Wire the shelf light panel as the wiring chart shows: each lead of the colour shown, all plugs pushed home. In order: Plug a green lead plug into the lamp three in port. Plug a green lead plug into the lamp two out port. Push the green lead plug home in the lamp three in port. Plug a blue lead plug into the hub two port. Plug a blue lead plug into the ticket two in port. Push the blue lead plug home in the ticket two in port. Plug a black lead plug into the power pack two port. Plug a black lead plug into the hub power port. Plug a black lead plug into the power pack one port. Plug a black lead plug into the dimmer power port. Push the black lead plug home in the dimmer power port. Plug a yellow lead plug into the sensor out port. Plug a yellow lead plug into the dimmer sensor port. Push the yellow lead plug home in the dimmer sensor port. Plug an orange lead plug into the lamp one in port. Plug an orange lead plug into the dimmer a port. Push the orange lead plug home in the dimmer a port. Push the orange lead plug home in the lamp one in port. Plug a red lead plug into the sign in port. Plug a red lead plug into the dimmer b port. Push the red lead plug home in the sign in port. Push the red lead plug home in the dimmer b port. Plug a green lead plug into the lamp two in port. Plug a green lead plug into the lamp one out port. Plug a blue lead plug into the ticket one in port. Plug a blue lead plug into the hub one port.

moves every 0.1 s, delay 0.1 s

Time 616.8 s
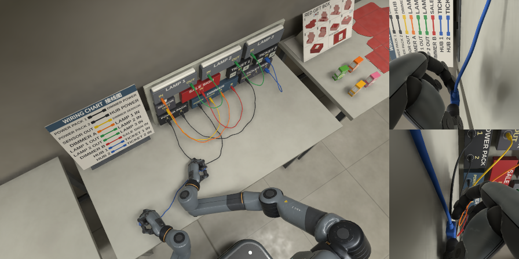C565 R511820350567559545460478589016t517524608i526569609m506544575r487540567e574768297 L440807282420559489530523407004t516468607i525440610m506455563r486457557e465760181

hold
R499500498
R498500496
R498501497
R498503498500499500500
hold
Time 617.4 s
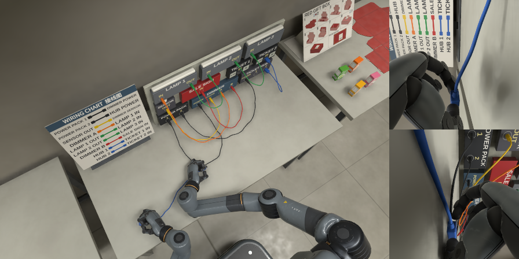C565 R510820349567559545460477589016t516524608i526569609m506544575r487540567e573768296 L440807282420559489530523407004t516468607i525440610m506455563r486457557e465760181

Rt501500500
Rt501503500i500497500
Rt501505500i500495500
hold
Ri500501500
Ri500501500
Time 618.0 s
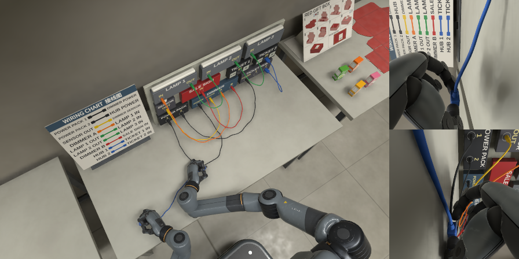C565 R510820349567559546460477589012t517528608i526568609m506544575r487540567e573768296 L440807282420559489530523407004t516468607i525440610m506455563r486457557e465760181

Rt500501500
Rt500501500
Rt500502500
Rt500502500
Lt507476486
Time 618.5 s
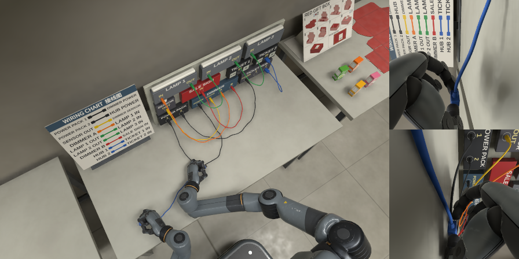C565 R510820348567559546460477589010t517530608i526569609m506544575r487540567e573768296 L440807282420559489530523407004t516468607i525440610m506455563r486457557e465760181

hold
Rt500501500
hold
Rt500497500
Rt501503498i500494498m500500499r500500499
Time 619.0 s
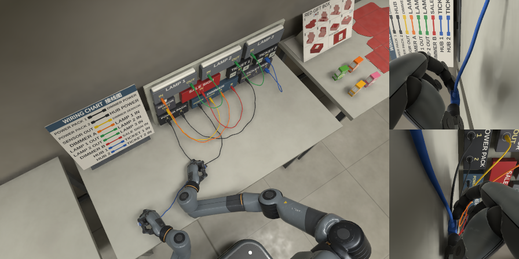C565 R510820348567559546460477589009t517531608i526569609m506544575r487540567e573768296 L440807282420559489530523407004t516468607i525440610m506455563r486457557e465760181

Rt502511494i499486494m500500497r500500497
Rt503520489i498479488
Rt503519490i498480489m500500497r500500497
Rt503519490m500500497r500500497
Rm500500497r500500497
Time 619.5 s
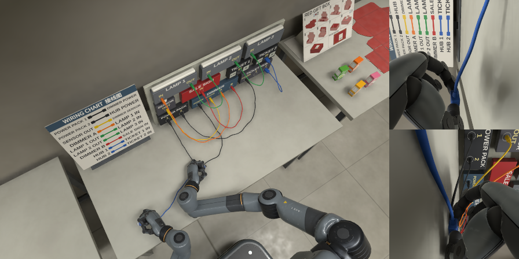C565 R510820349567559546460477589003t517535606i526564607m506544572r487540563e573768296 L440807282420559489530523407004t516468607i525440610m506455563r486457557e465760181

Rt503520489i498480489m500500497r500500497
Ri498479488m500500497r500500497
Rt504520488m500500497
R501501500i498478487m500500497r500501497
R501491500
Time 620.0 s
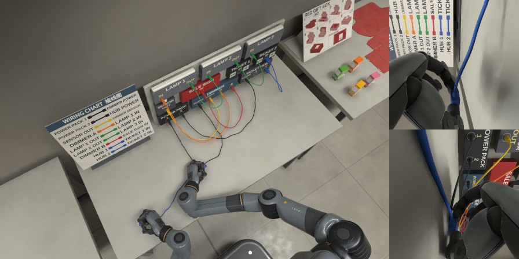C565 R510820348567559546460477589002t516535607i526564608m506544567r487540559e573768296 L440807282420559489530523407004t516468607i525440610m506455563r486457557e465760181

R501481500t504521488m500500497
R501475500m500501498r500501499
R501476500
R500485500
hold
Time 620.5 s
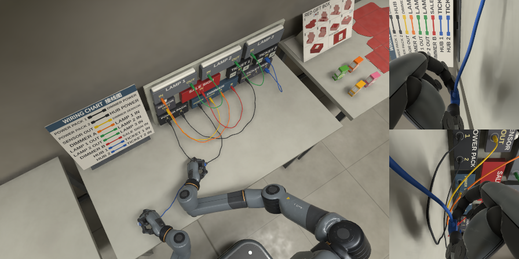C565 R510810348567559546459478589003t516535607i525564609m506545564r487542557e576767300 L440807282420559489530523407004t516468607i525440610m506455563r486457557e465760181

R500499500
hold
R500498500 L500498500
R500491498500495500500 L501491501500503500500
R500482495500490500500 L503484502500507500500
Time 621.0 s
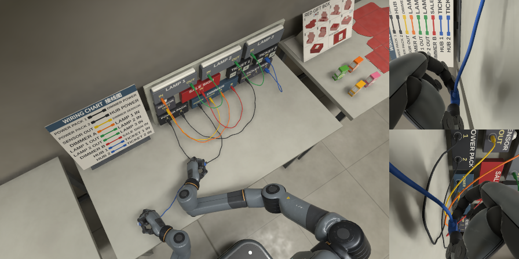C565 R510809348566559546459478588003t516535607i525564609m506545564r487542557e576767301 L440806282420559489529523407004t516468607i525440610m506455563r486457557e465760181

R503475495501487500500e525497521 L510479505500510500500
R508472497500484500500e531494525 L517478509500511500500
R512473500500483500500 L522480514500512500500
R515476501500483500500 L526482517500512500500
R517477502500483500500 L529485518500512500500
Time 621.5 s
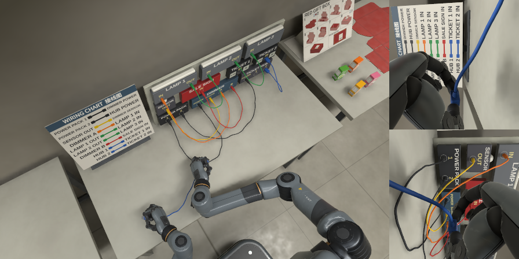C565 R513795347550559563435477573003t516535607i525564609m506545564r487542557e591765312 L448796287419558505510522403004t516468607i525440610m506455563r486457557e462754178

R519478504500483499500 L531486519500512500500e497498511
R520479505500483500500 L533486520500512500500e498500514
R521481505500484500500t505521487i498478486r500501500 L535487522500512500500e499503516
R522483505501484500500 L536489522500512500500e500504518
R523485506500483500500 L536489522500512500500e501505520
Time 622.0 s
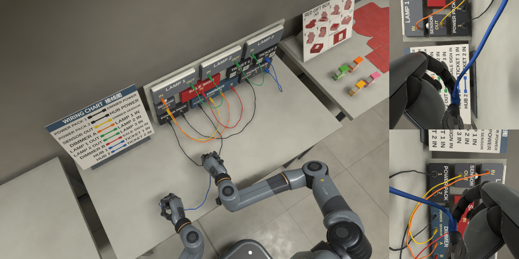C565 R523783350528558576415478548003t516535607i525563609m506545564r486542557e615758321 L467788299422558523487522403004t516468607i525440610m506455563r486457557e461754184

R524486507500483500500 L537489523500512500500e502505522
R524487507500483500500 L539489523500512500500e503505524
R524490507500483500500 L539489523500512500500e503504525
R523492507500483500500 L538490523500512500500e504504525
R522495506500483500500 L536489523500512500500i498523482e504502525
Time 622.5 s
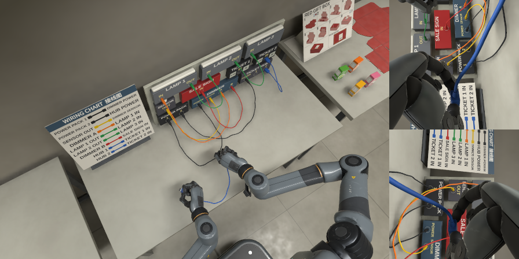C565 R535777354501558581404478517003t516535607i525563609m506545564r486543557e643742322 L488782313429558540466522409004t516468607i525440610m506455563r486457557e462757197

R522499506500484500500 L535490522500512499500e504499525
R518503505500486500500 L529491518500510500500e503498521
R513505504500489500500 L522492513501508500500e503498515
R507504502499494500500 L512495507
hold
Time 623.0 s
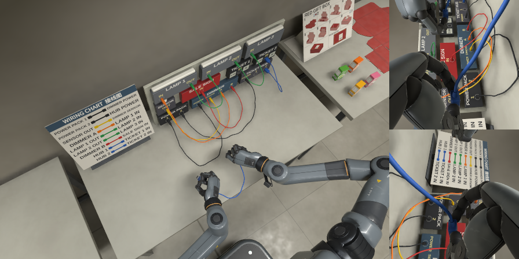C565 R544777356481558579403478492003t516535607i525563609m506545564r486543557e660725315 L504777323437557553450522416004t516468607i525440609m506455563r486457557e464757209

hold
hold
hold
hold
B500500498
B501500493
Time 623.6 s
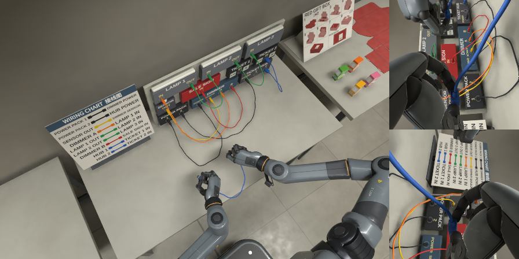C565 R544777356480558579403478492003t516535607i525563609m506545564r486543557e661724314 L504777323438558553450522416004t516468607i525440609m506455563r486457557e464757210

B501500484
B502500474
R502500500 L501500501 B503500465
L502500501 B504500458
B504500452
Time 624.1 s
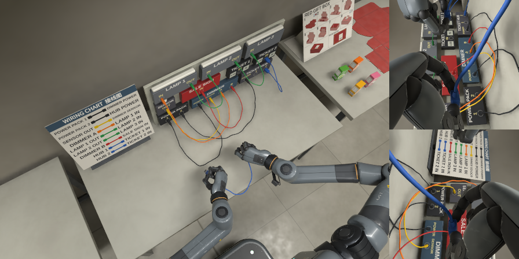C565 R556777360487558580402478500003t516535607i525563609m506545564r486543557e667724309 L514777331442558558443522421004t516468607i525440609m506455563r486457557e464757219

R501500500 B505500446
B505500440
L501500500499501500500 B506500434
R501500500 B506500429
L500499500500500500500 B507499425
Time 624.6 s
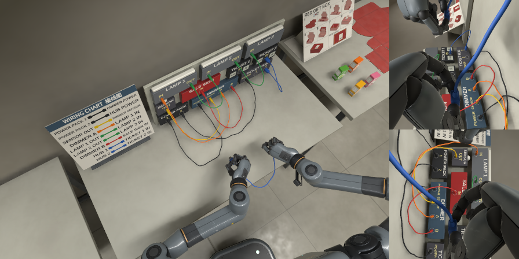C565 R589777364506558581405478522003t516535607i525563609m506545564r486543557e685724290 L541777345457558569426522436004t516468607i525440609m506455563r486457557e468757246

L500499500 B507499421
B507499419
B507499418
B507499418
B507499419
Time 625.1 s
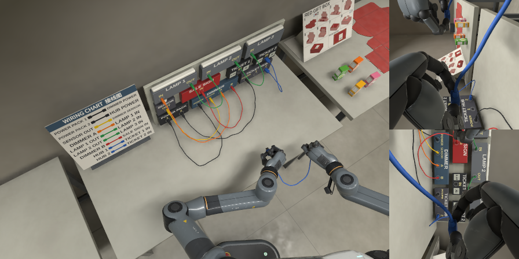C565 R634777358530558576416478550003t516535607i525563609m506545564r486543557e703724259 L582777354480558579410522461004t516468607i525440609m506455563r486457557e482757282

B507499420
L500500499 B507499422
B506499425
B506499430
B506499435
